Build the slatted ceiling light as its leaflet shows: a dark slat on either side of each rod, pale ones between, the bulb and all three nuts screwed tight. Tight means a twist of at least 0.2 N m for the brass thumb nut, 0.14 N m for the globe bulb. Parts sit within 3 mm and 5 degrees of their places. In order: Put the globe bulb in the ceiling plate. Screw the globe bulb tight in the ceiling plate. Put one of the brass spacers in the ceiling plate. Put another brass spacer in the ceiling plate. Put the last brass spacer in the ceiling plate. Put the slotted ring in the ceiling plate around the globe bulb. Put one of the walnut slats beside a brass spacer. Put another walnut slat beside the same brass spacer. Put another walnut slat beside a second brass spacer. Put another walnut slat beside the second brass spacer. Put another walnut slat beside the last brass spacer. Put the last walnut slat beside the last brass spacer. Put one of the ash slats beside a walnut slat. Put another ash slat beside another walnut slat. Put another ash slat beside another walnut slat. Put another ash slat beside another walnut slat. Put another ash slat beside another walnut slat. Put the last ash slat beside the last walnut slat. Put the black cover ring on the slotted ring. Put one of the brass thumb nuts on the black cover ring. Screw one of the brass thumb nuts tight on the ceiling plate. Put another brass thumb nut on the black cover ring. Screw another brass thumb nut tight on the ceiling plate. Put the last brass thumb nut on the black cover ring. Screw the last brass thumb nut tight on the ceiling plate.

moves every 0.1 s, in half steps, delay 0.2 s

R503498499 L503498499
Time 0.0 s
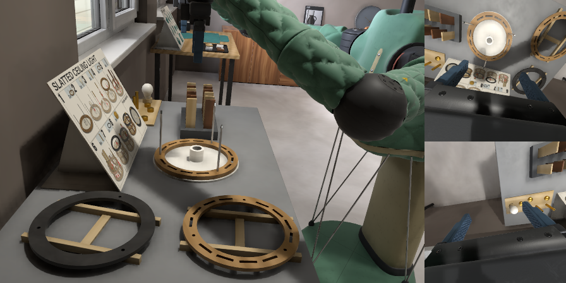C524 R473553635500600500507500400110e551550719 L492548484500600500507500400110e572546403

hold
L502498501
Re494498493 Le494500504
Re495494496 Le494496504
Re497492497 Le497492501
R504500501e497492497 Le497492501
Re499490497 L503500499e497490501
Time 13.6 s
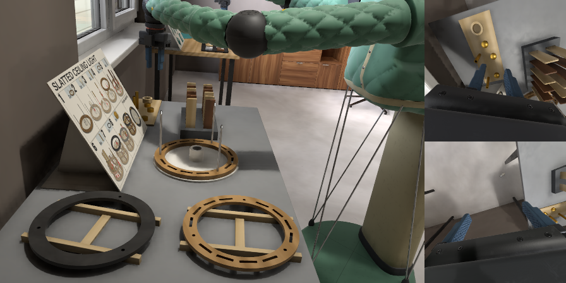C524 R513547667500600500491500400110e602517753 L451583591500600500589500455039e526531489

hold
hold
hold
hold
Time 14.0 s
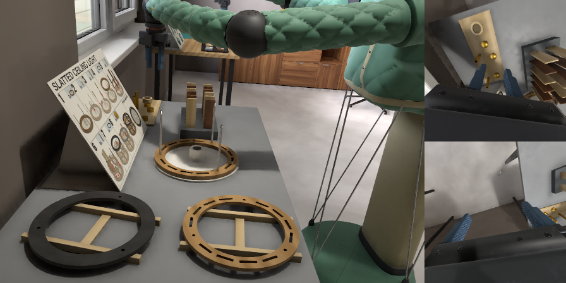C524 R513547667500600500491500400110e602517753 L451583591500600500589500455039e526531489

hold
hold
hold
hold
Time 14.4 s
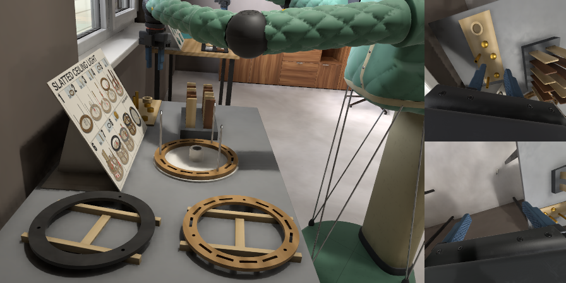C524 R513547667500600500491500400110e602517753 L451583591500600500589500455039e526531489

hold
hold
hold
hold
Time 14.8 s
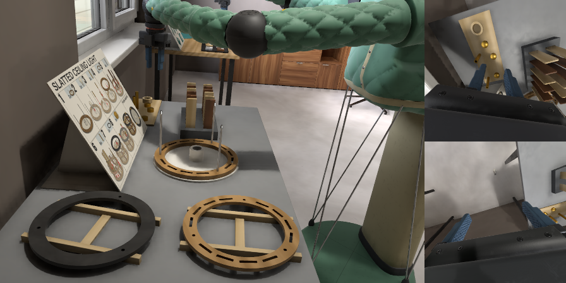C524 R513547667500600500491500400110e602517753 L451583591500600500589500455039e526531489

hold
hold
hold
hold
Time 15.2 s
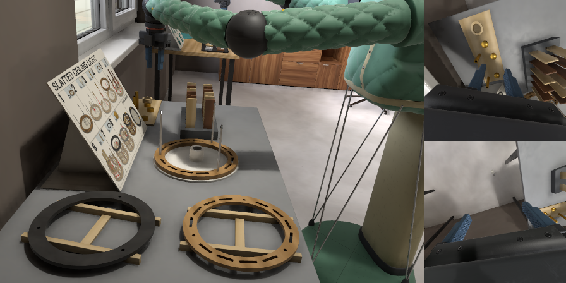C524 R513547667500600500491500400110e602517753 L451583591500600500589500455039e526531489

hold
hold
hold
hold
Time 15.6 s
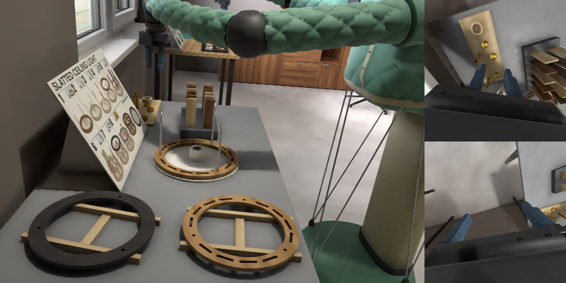C524 R513547667500600500491500400110e602517753 L451583591500600500589500455039e526531489

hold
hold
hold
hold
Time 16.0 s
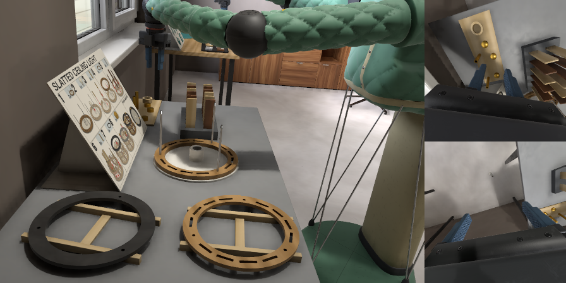C524 R513547667500600500491500400110e602517753 L451583591500600500589500455039e526531489

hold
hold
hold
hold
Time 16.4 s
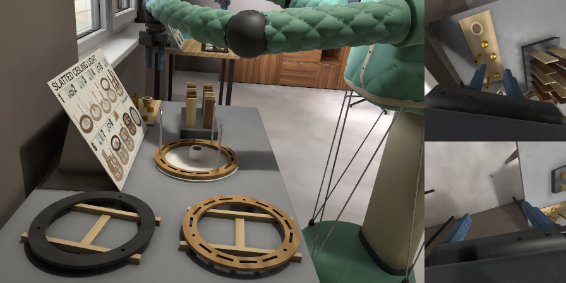C524 R513547667500600500491500400110e602517753 L451583591500600500589500455039e526531489

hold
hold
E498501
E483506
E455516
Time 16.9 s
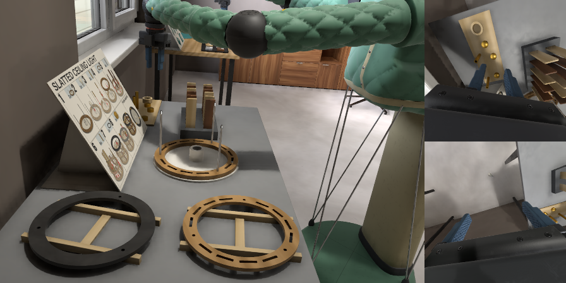C524 R513547667500600500491500400110e602517753 L451583591500600500589500455039e526531489

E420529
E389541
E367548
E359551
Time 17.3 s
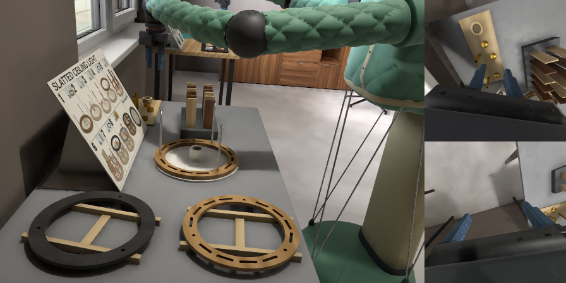C524 R513547667500600500491500400110e602517753 L451583591500600500589500455039e526531489

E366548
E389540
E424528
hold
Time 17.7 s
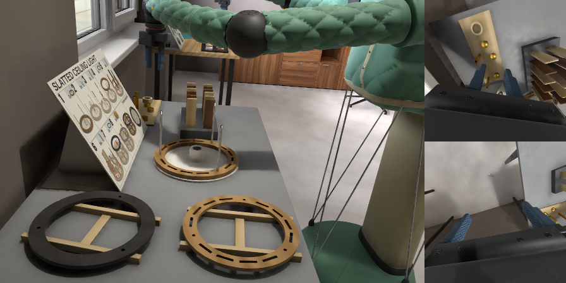C524 R513547667500600500491500400110e602517753 L451583591500600500589500455039e526531489

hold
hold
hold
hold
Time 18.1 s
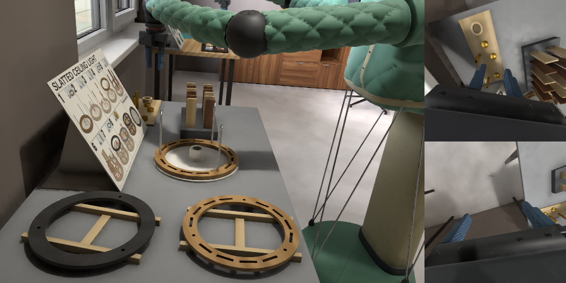C524 R513547667500600500491500400110e602517753 L451583591500600500589500455039e526531489

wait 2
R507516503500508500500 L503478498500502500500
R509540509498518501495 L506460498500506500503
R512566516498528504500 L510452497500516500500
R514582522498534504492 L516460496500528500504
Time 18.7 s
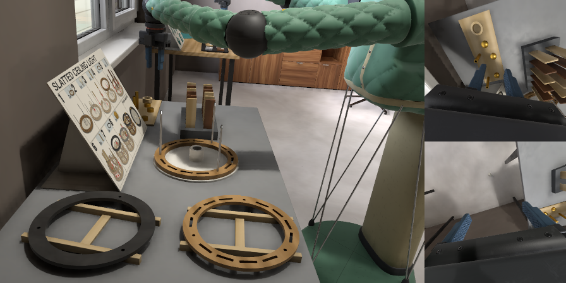C524 R514549667500600500489500401110e602517754 L451582591500600499589499455039e526531489

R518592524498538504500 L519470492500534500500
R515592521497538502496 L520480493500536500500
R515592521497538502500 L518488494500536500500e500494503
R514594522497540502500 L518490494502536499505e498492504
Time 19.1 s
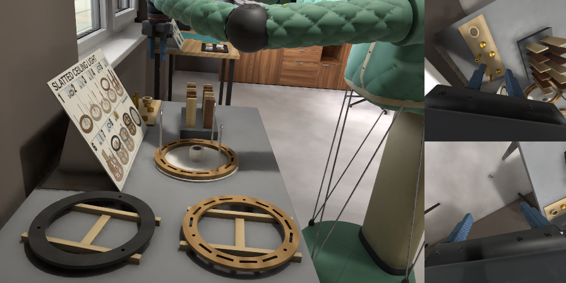C524 R516566672498600499466498406102e611519757 L453574591500600499580500440043e526527487

R515594521495540504500 L520492493502538499500
R516592518495538504495 L520492493500538500500
R516594518495538504500 L520494493500538500500
R514596517497540502500 L520494493500536500504
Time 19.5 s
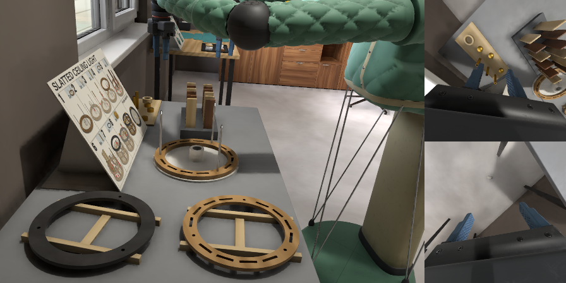C524 R518586677496600497442495419098e618520758 L457572590500600500561500421048e526525484

R513596515497540502500 L520496493500536500500
R511592512494538502495 L520496493500538500500
R513592511494538502500 L520496493502538499500
R511592509494538502500 L521494495502536499505e498496504
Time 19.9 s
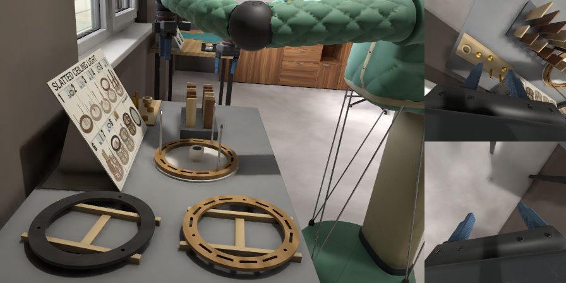C524 R521606680493600495421492439093e621521759 L461572589500600499538500407052e527525481

R511592509494538502500 L521494495500536500500
R512592506494538502497e480526492 L520494493500536500500
R511590505496538501500 L520496493500536500500
R510592503496538501500 L520494493500538500504
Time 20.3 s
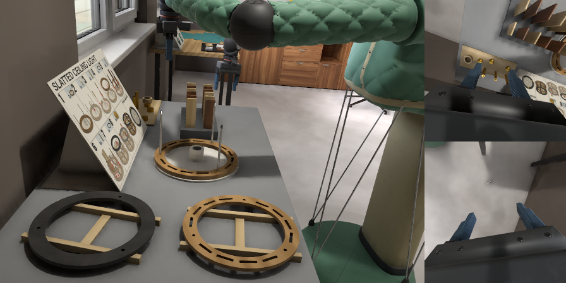C524 R523627683491599493407489464088e621525759 L464571588500600500511500401057e527524478

R511594502493538500500 L520494493500538500500
R512594503493538500497 L520494493500538500503
R511594505493540500500 L521496495500538500500
R508592501494538502500 L521496495502536499500
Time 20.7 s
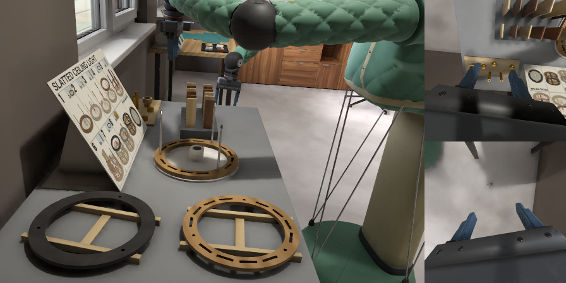C524 R525647684489599491401488491085e618531757 L468571587500600500484500401061e528524475

R510592500494538502500 L518496494502536499500
R510594500493538500500 L517494493500534500500e500498503
R510594503492540499500 L514496495500522500500e497498510
R510594503490540500496 L506496498500508500503e497498512
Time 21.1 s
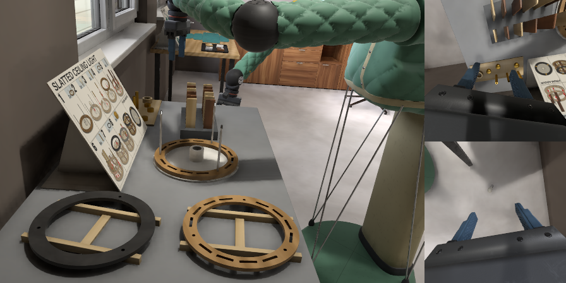C524 R527667684486599490403488519082e615539755 L472571586500600500459500409064e528524473

R511592502491538501500
R511594502493538500500e479560474
R510592500492536499500 L503496498
R508594501492538499500
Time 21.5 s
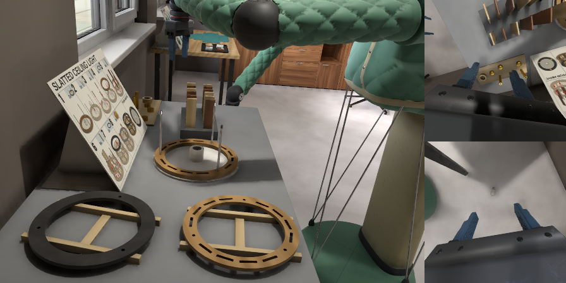C524 R528688685484598487412491547078e612550751 L473571586500600500450500414067e529523472

R510592503492538499500
R511588502492536499497
R508572501492530499500
R506552501494522499500
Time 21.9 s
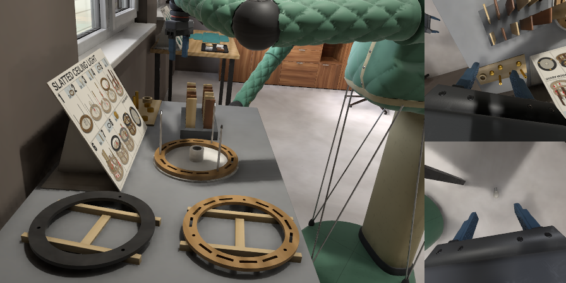C524 R530708686482597486428497569078e610562746 L473571586500600500450500414067e529523472

R503524500498512501500
hold
hold
hold
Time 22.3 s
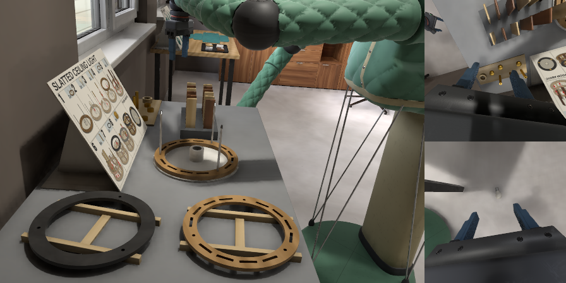C524 R531720686480597484440501580075e610571742 L473570586500600500450500414067e529523472

hold
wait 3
R502498499
R502500499e486508495 Le496508515
R502504499e486512495
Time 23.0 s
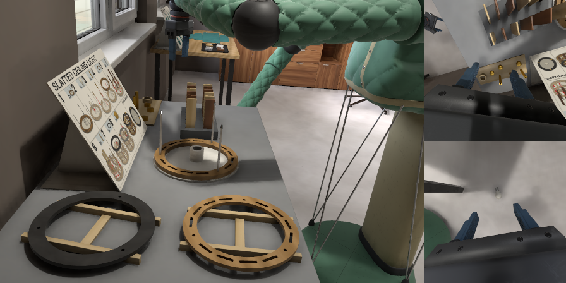C524 R531720686480597485440500580075e610571742 L473571586500600500450500413067e529523472

R502508499e492516496 L502496499
R504512499e494522495 Le496512515
R503516500e493526493 Le496514515
R502518499e493528493 L503496498e495516514
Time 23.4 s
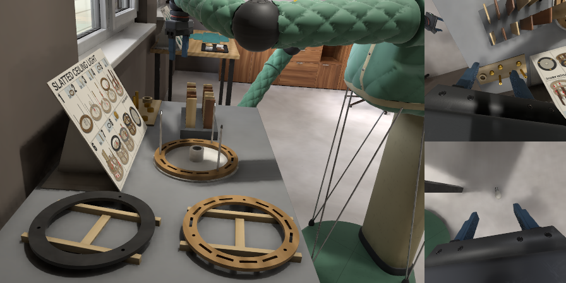C524 R531722686480597485440500580075e610572742 L473570586500600500450500413067e528524472

R502520499e493532493 Le495516514
R502524499e494536495 Le495518514
R502526499e494538495 Le496518515
R502530499e494540495 Le496522515
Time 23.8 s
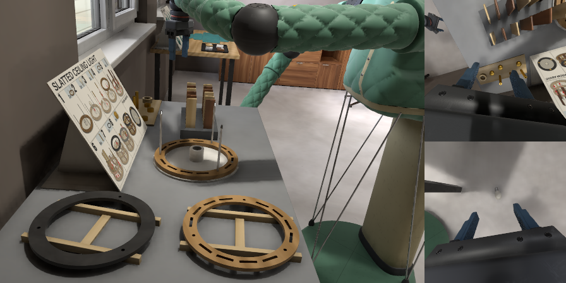C524 R531727686480597485440500580075e610576742 L473570586500600500450500414067e528526472

R502530499e494542495 Le496522515
R502534499e494544495 Le496524515
R503536498e494548495 Le496524515
R502538499e494548495 Le496524515
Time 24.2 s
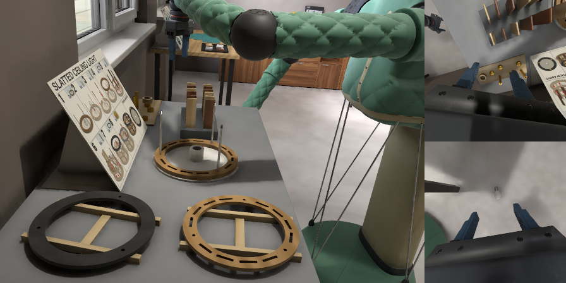C524 R531734686480597485440500580075e610583742 L473570586500600500450500414067e528529472

R502538499e494550495 Le496524515
R502540499e493552493 L503496498e496526518
R502542499e493552493 Le496526518
R502544499e493554493 Le496526518
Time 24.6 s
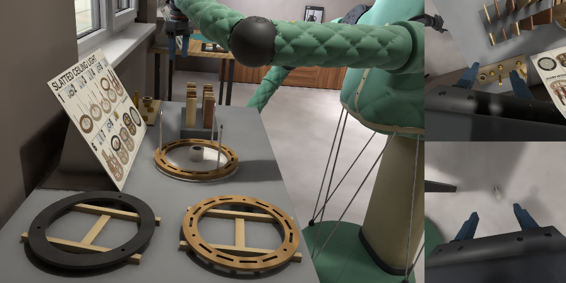C524 R531743686480597485440500580075e610592742 L473570586500600500450500413067e528533473

R500544497e494554492 Le496526518
R500542500e494552492 Le497524517
R502544499e493554490 Le497524517
R502542499e493552493 Le496524518
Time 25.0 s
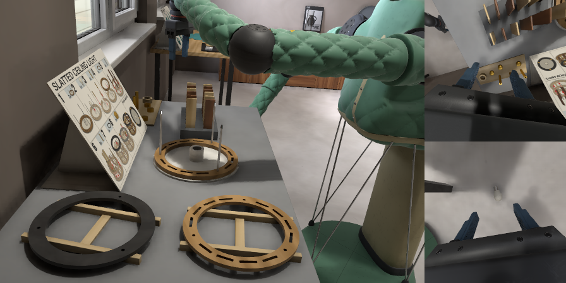C524 R531753686480597485440500580075e609602742 L473570586500600500450500413067e528538474

R502542499e493552493 Le497526520
R502542499e494552495 Le497526520
R502540499e495552494 Le497524520
R500538500e495550494 Le497524520
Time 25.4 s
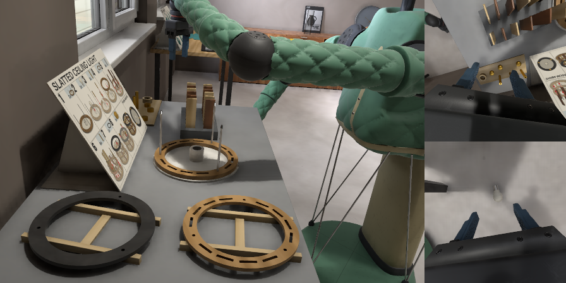C524 R531763686480597485440500580075e609611741 L473570586500600500450500413067e528542475

R500538500e494548495 Le498524518
R502538499e494548495 Le498524518
R502538499e495548496 Le498524518
R502536499e495548496 Le497526520
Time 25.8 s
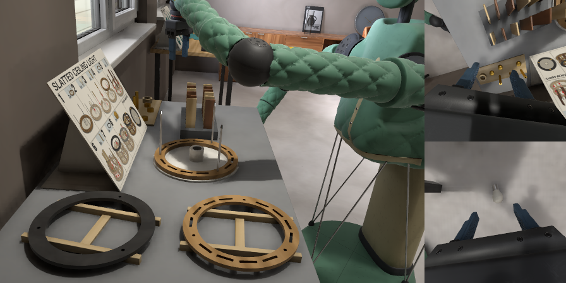C524 R531772686480597485440500580075e609620741 L473570586500600500450500413067e528546476

R500534500e496546498 Le498526518
R500530500e496544498 Le500524520
R502528499e496540498 Le498522518
R502526499e496536495 Le498520518
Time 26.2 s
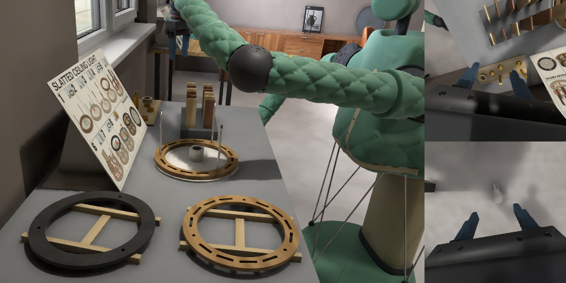C524 R531780686480597485440500580075e609629742 L473570586500600500450500414067e528550478

R502524499e495534494 Le497516517
R502522499e495532494 Le497516517
R502518499e494528495 L502500499e497516517
R500514500e494524495 Le497514517
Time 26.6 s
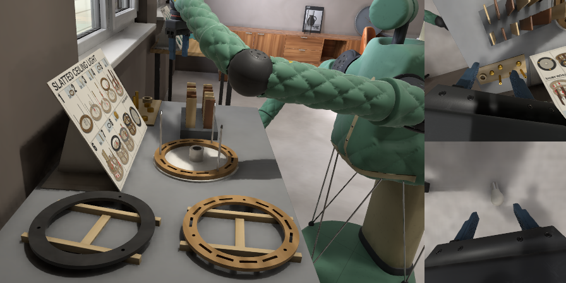C524 R531786686480597485440500580075e609636742 L473570586500600500450500413067e529553479

R500510500e494520495
R500508500e495518494
R502504499e496516495
hold
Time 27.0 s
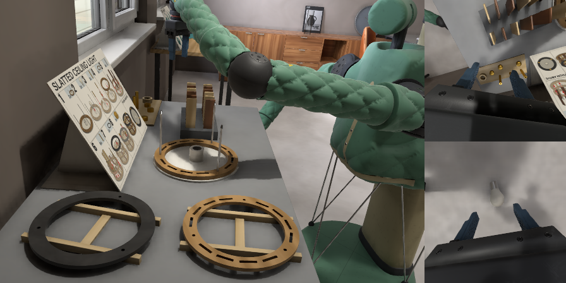C524 R531789686480597485440500580075e609639742 L473570586500600500450500413067e529555480

hold
hold
hold
R497514500500498500497
R493530497
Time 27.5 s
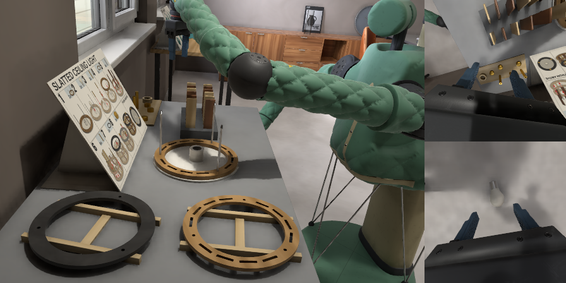C524 R531790686480597485440500580075e609640742 L473570586500600500450500413067e529555480

R488546494500498500500
R487556495501496502494
R486558495
R488554494500498500500
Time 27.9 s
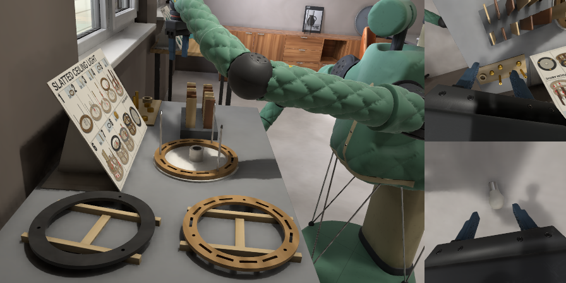C524 R530796686480597484439501579072e607645739 L473570586500600500450500413067e529555480

R491542494500498500500
R494532495
R495526494
R496520495
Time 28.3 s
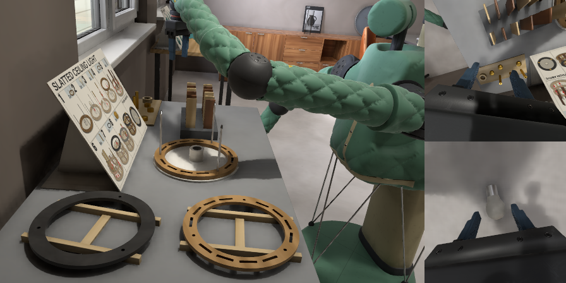C524 R527808685480597484438501578066e604653732 L473570586500600500450500413067e529555480

R498512497
hold
hold
R502494499500500500472
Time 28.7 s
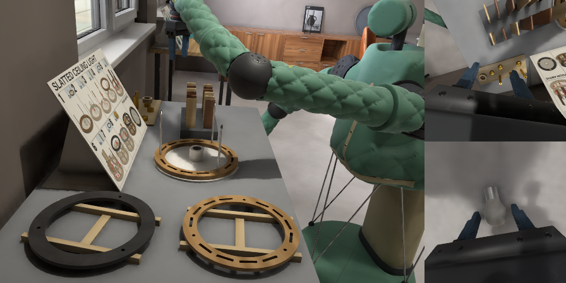C524 R526813684480597484437500578066e602657729 L473570586500600500450500413067e529555480

R502496499
hold
hold
hold
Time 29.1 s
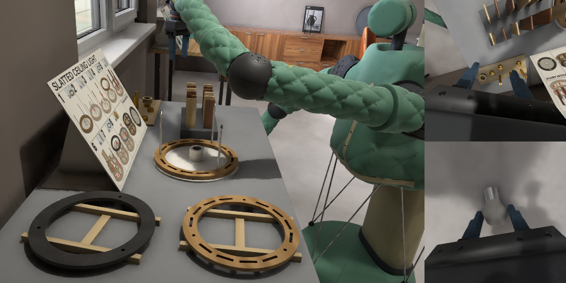C524 R526813684480597484437501578044e602657729 L473570586500600500450500413067e529555480

hold
R502480499
R502464499e498482511
R500448500e500472520
R499442498e504470522
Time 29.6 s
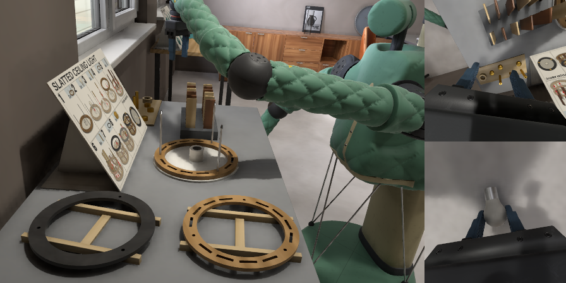C524 R526811684480597484437500578043e602656730 L473571586500600500450500413067e529555480

R500436500e508468524
R502440499e505468521
R500446500e502474516
R502460499e501482512
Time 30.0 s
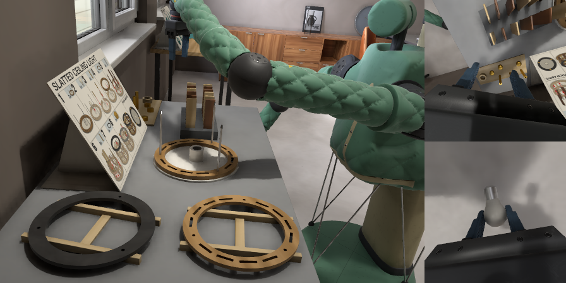C524 R526799684480597484437500578043e604649735 L473570586500600500450500413067e529555480

R502476499
hold
hold
hold
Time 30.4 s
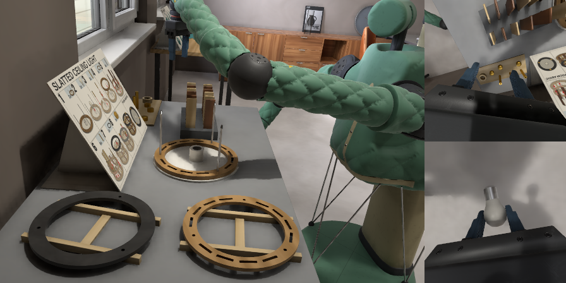C524 R526793683480597484437501578043e605644739 L473570586500600500450500413067e529556480

hold
hold
hold
R501496502
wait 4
R500494500 L503498498
R500490500e495500494 Le497502510
R500486500e495496494 Le496500508
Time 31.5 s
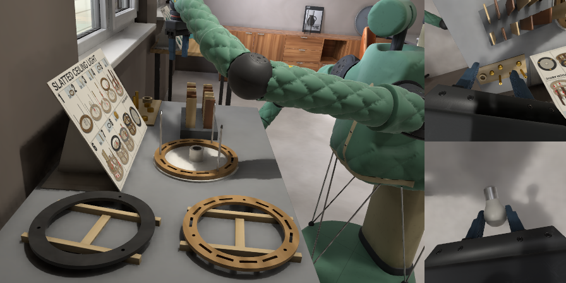C524 R526793684480597484437501578043e606643739 L473570586500600500450500413067e529555480

R502482499e495492494 Le494498509
R502480499e495492494 Le494500509
R502476499e495488494 L502498499e494498509
R502474499e495484494 Le496496508
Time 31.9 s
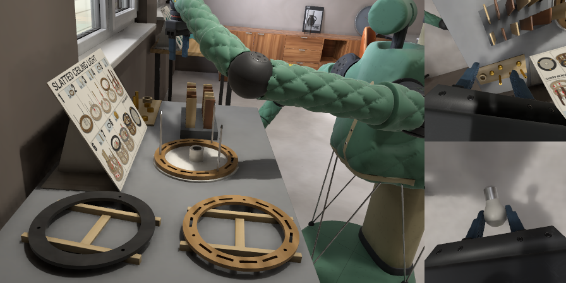C524 R526791684480597484437501578043e606641739 L473570586500600500450500413067e529555479

R500470500e495480494 Le495494506
R500468500e495478494 Le495492506
R502466499e495476494 Le495492506
R502462499e494472495 Le495490506
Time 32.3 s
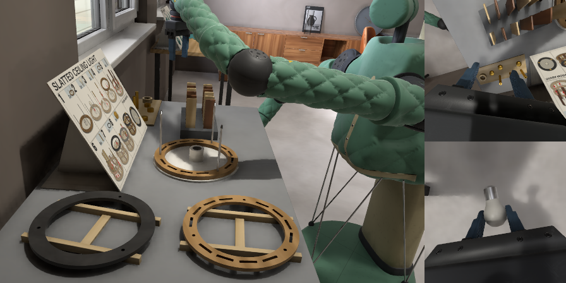C524 R526786684480597484437501578043e606637739 L473571586500600500450500413067e528553479

R500460500e494470495 Le496490505
R500456500e495468494 Le496490505
R502456499e495466494 Le495488504
R502452499e495464494 L503498498e496486505
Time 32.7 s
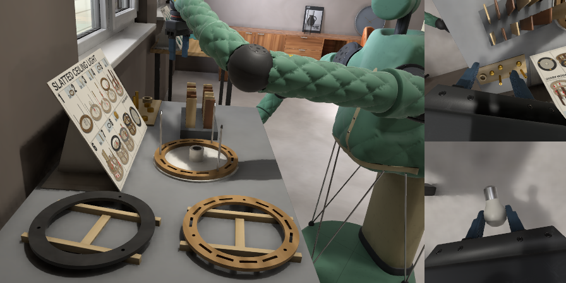C524 R526779684480597484437500578043e606630739 L473571586500600500450500413067e528549477

R502452499e494464495 Le496486505
R502452499e495464496 Le495488506
R502450499e495464496 Le496488508
R502448499e498462497 Le496488508
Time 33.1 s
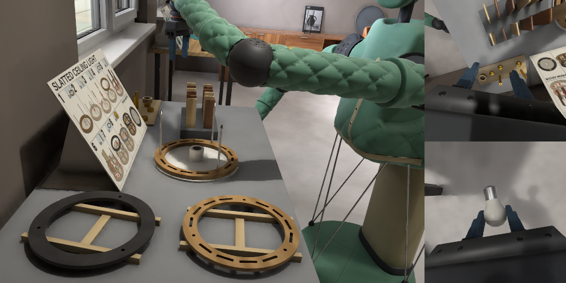C524 R526770684480597484437501578043e606621739 L473571586500600500450500413067e528546476

R500448500e496462495 Le496486508
R500452497e494462495 Le496486508
R500458497e493466493 Le496486508
R502458499e494468492 Le496488508
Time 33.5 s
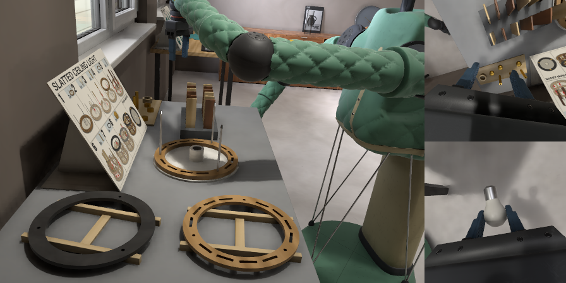C524 R526760684480597484437500578043e606612740 L473571586500600500450500413067e528542475

R502452499e495464494 Le496486508
R502450499e494462495 Le499484508
R502456499e493466493 Le497484510
R502456499e493466493 Le497486510
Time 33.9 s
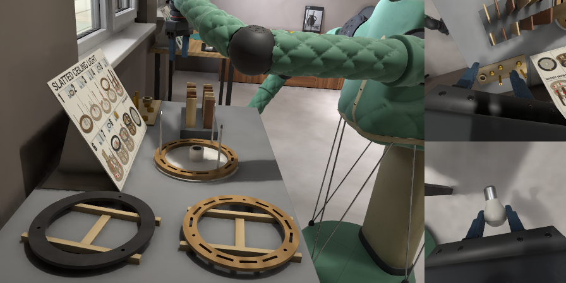C524 R526751684480597484437501578043e606603740 L473571586500600500450500413067e528538474

R502454499e494466492 Le497486510
R502454499e494464492 Le497484510
R502454499e493464493 Le497482510
R502456499e493468493 Le498486511
